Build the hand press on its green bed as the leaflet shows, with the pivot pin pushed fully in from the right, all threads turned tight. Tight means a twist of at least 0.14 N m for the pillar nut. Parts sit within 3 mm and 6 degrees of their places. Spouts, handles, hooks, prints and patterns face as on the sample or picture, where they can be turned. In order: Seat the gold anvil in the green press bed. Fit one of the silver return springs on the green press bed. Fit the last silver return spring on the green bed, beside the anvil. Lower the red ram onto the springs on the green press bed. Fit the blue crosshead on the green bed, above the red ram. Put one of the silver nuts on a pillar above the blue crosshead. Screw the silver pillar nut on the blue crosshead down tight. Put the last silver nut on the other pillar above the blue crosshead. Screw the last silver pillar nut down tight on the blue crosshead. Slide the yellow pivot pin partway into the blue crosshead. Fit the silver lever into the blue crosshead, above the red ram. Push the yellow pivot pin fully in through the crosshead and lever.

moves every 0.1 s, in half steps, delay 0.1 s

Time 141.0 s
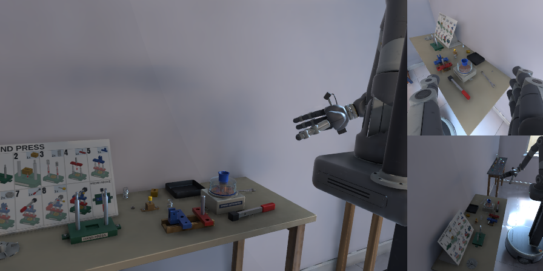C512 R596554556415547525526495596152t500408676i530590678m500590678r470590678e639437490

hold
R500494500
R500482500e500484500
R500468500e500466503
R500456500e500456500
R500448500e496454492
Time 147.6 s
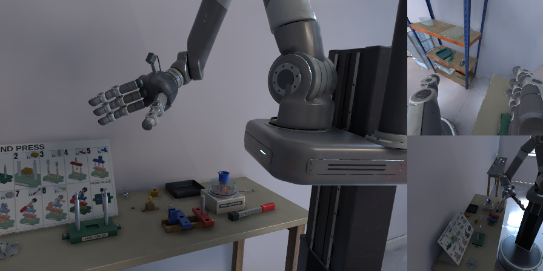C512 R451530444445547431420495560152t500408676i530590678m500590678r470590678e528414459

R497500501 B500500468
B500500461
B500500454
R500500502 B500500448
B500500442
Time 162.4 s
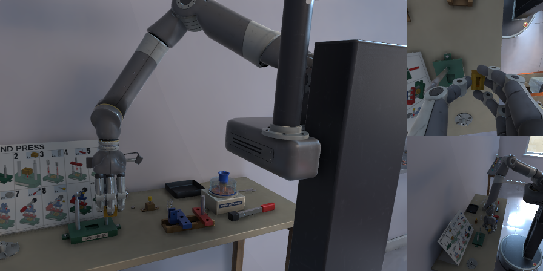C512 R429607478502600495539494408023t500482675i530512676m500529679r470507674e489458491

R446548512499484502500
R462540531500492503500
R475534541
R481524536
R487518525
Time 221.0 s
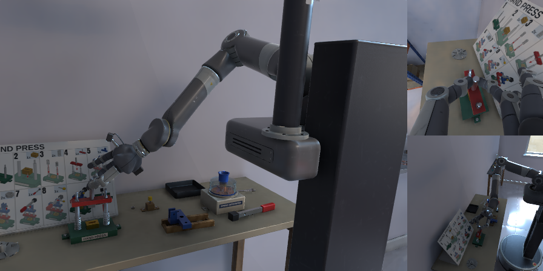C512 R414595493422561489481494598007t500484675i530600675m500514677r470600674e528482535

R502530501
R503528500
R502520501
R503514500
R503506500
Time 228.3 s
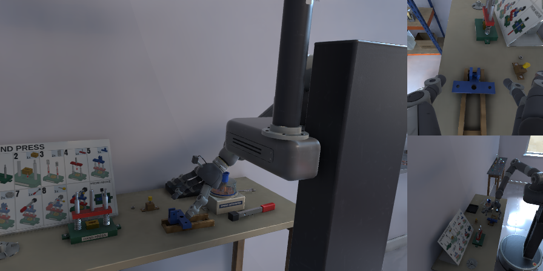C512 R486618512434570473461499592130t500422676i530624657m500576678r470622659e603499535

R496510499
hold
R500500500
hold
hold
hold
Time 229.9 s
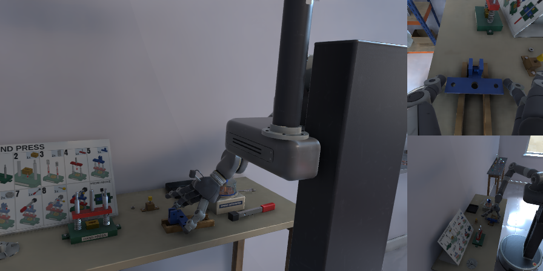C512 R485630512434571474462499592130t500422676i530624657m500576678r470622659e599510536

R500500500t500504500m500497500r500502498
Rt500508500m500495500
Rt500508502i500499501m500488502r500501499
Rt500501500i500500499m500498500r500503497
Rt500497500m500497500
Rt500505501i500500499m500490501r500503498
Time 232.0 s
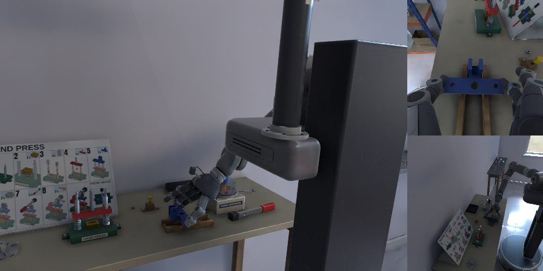C512 R485626512434571474462499592114t500429676i530595676m500566679r470596676e599507537

R491450498500506500500t500535499m500449492
R479450495500512500500r500499500
R461454489499522502500t500535499
R446458485499530502500e403432517
R439460485500534500500e382430515
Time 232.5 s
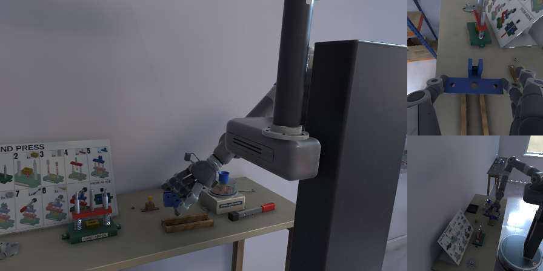C512 R477612510431571485478499597113t500429676i530595676m500565679r470595676e585487540

R439462485500536500500e388446507
R441464486500536500500e400464501
R441464486502534501500e404474496
R439464485502534501500
R437466484502534501500
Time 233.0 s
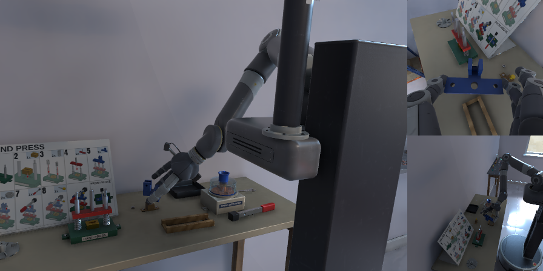C512 R461603507430571507508499600113t500429676i530595676m500565679r470595676e562478540

R437466484500534500500
R439466485500534500500
R438468486502536501500
R436470485502536501500
R436472485502534501500
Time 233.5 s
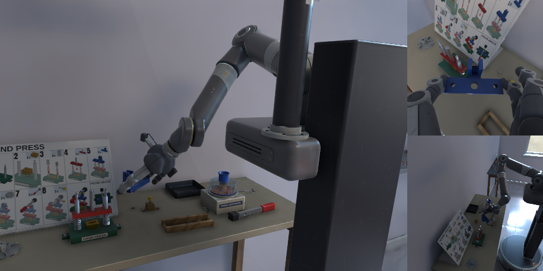C512 R444595503436571529541499591113t500429676i530595676m500565679r470595676e537476536

R436474485502534501500
R436478485500536500500
R435482484500536500500
R435486484502534501500e416516453
R436488485502534501500e419520448
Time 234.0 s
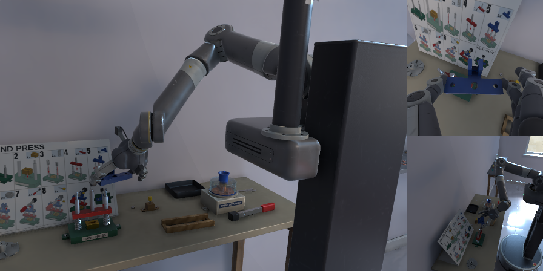C512 R427590500449571549569499572113t500429676i530595676m500565679r470595676e513478526

R438492486500534500500e423518443
R440500488500534500500e427520441
R446506495502528501500e443526453
R456512505502520501500
R473514517500510500500
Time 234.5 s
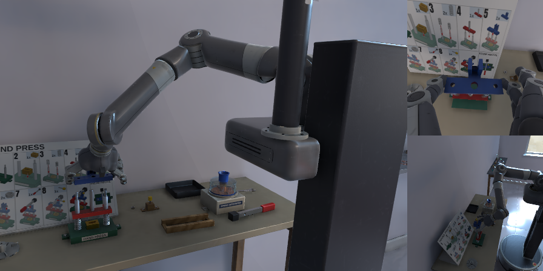C512 R411591498467571562587498549113t500429676i530595676m500565679r470595676e493484512

R486512519
R495508514
hold
hold
R501496498
hold
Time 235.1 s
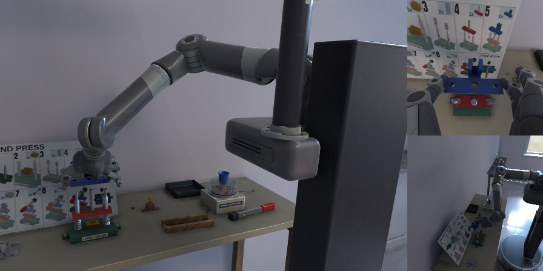C512 R408594501468571563589498546113t500429676i530595676m500565679r470595676e491488510

hold
R508498489
R515498476
R517498470502500501500
R516500472
R513504480e495508496
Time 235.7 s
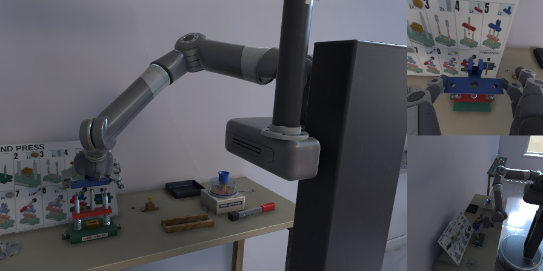C512 R410594497468570563589499546113t500429676i530595676m500565679r470595676e490487509

R507506490500502500500e495510496
hold
R502498497
R502498497
hold
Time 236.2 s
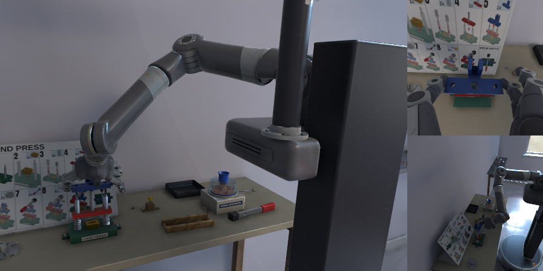C512 R412596494468570564589499546113t500429676i530595676m500565679r470595676e488488508

hold
hold
R501496498
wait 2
R503496500
hold
R502496501
R502496501
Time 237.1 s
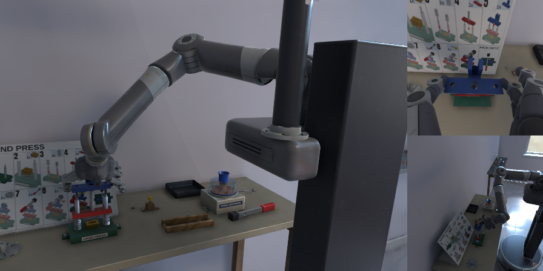C512 R412596494468570564589499546113t500429676i530595676m500565679r470595676e488488508

hold
hold
R501500498
R501504498
R502506501
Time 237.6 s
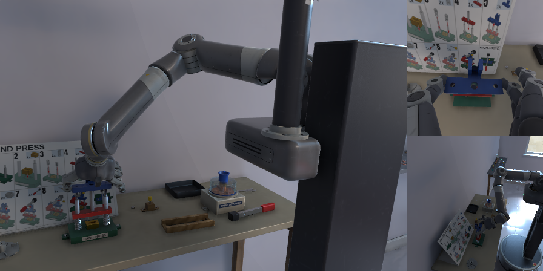C512 R412597494468570564589499546113t500429676i530595676m500565679r470595676e488488508

R502504501
R501502498
R501502498
R503500500
R503498500
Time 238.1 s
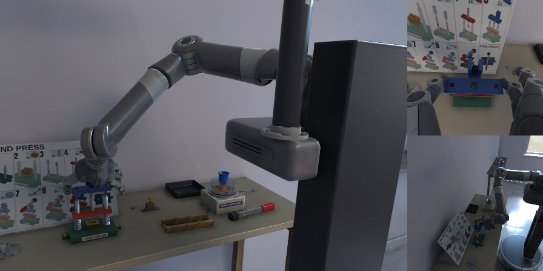C512 R412598494468570564589498546113t500429676i530595676m500565679r470595676e488490507

hold
hold
R501510498
R501522498
R503522500e497520500
R502514501
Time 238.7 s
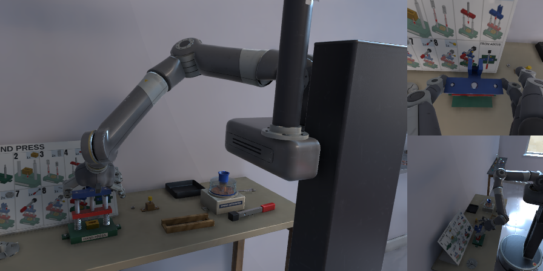C512 R412602494469570564589498546113t500429676i530595676m500565679r470595676e487492507

R502506501
hold
hold
hold
R502500501t500518501m500474500
Rt500501500m500500501
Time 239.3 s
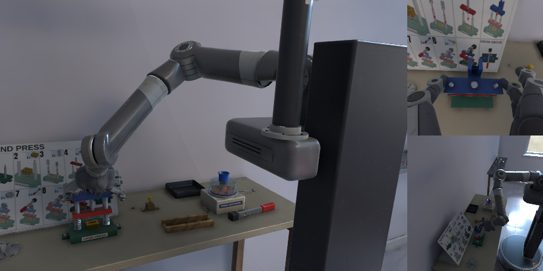C512 R412604494468570564589499546113t500429676i530595676m500565679r470595676e487494507

R503498500t500498500m500501500
Rt500497500m500502500
Rt500497501m500503500
hold
R500500500
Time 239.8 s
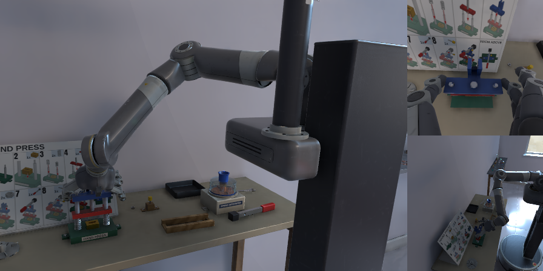C512 R412604494468570564589498546120t500425676i530595676m500568679r470595676e487494507

R498500499t500499500i500510495m500505500r500510495
Rt500500499i500519489m500505499r500517491
Ri500520488m500505499r500517491
Rt500499499i500518488r500516489
Ri500512491r500514489
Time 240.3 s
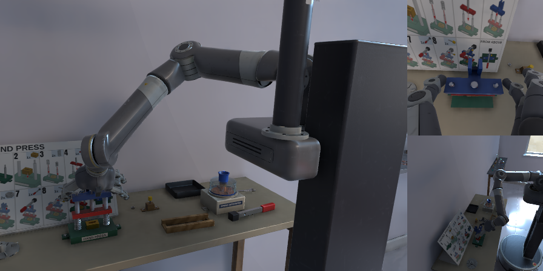C512 R412604494468570564589499546127t500424676i530613666m500574678r470611668e487494507

Ri500509493r500511491
hold
Rr500504497
R502490497i500501499
R505476494
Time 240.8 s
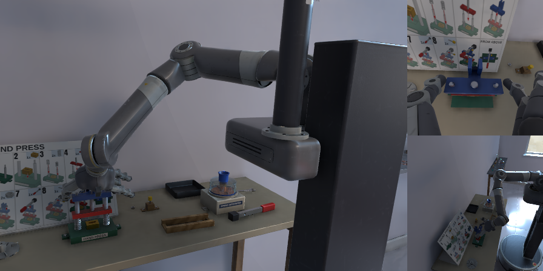C512 R412604494468570564589499546129t500423676i530624657m500575678r470623658e487494507

R504466491
R507464490e506474502
R507464490e506476502
R506468492e506478502
R503478492
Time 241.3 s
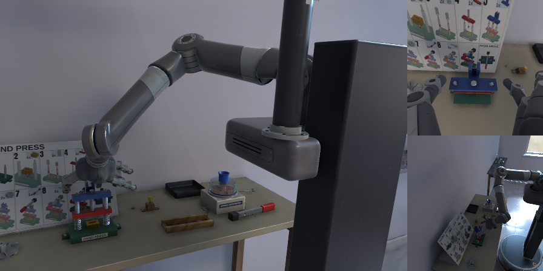C512 R414595492468570564589499546129t500423676i530624657m500575678r470625657e488487507

R501490496
hold
hold
hold
hold
hold
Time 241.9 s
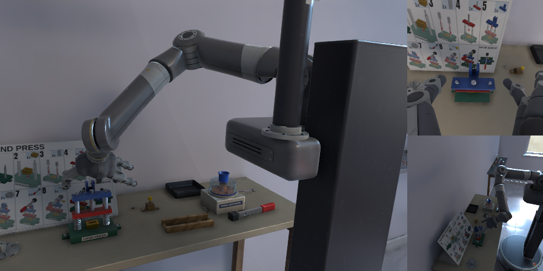C512 R414593491468570564589499546129t500423676i530624657m500575678r470625657e488485507

R500500500
hold
R500500500
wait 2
R503500502500492500500t500508500m500492500
R506500505498484499500t500512500m500488500
R514500508497478498500m500488500
R517500510495472496500t500508500m500488500
R516500512495468496500t500505500m500488500e555496553
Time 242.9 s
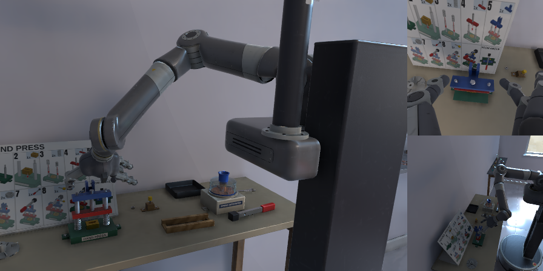C512 R415593492463571559584498555110t500432676i530624657m500565678r470625657e492484511

R516500512495466496500t500505500m500488500e558496550
R518502513496464495500t500507500m500488499e560492547
R518500513496464495500t500509500m500488494e564494548
R516500512495464494500t500509500m500488489
R518502513495464494500t500509500m500487484
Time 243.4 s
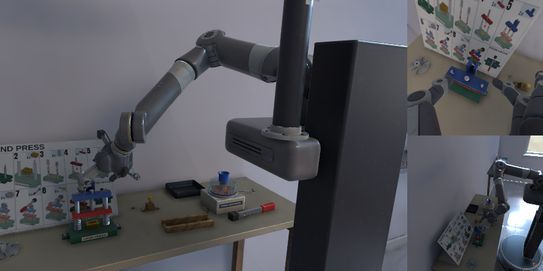C512 R419593495450575542561497579084t500440676i530624657m500547677r470625657e508483524

R516504515496466495500t500509500m500489487
R516502515496466495500t500511494m500489493
R516502515498464493500t500512489m500490497e553478519
R515502516498464493500t500512485m500494499e546478515
R513502517498464493500t500512486m500495500e537470507
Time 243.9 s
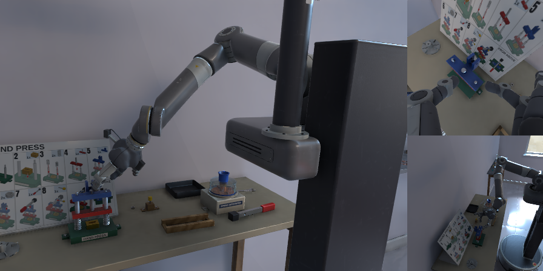C512 R424594498443579522531496595051t500455672i530624657m500529660r470625657e523478532

R513504517498464493500t500510491m500496500e526464499
R514504515499466492500t500507496e514458491
R514504515499466492500t500506499e501452481
R514504515499464492500t500505501
R514504515500464493500t500506501
